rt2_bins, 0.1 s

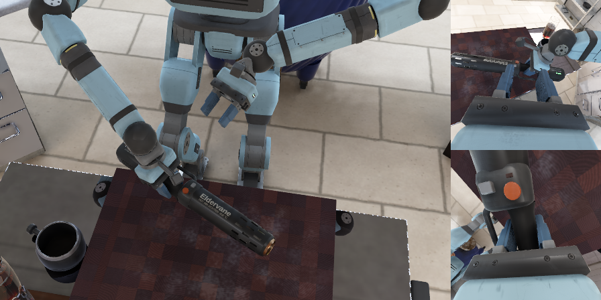R 736 -11 1036, 8 35 -93, 88 -46 -10, 35. L 647 90 1229, 78 -46 -42, -49 -87 6, 42. Camera 1430 231 2135, -60 -9 -79, -16 99 1

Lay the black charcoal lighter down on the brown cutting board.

0 129 128 119 128 125 129 187 122 132 134 128 128 129 58
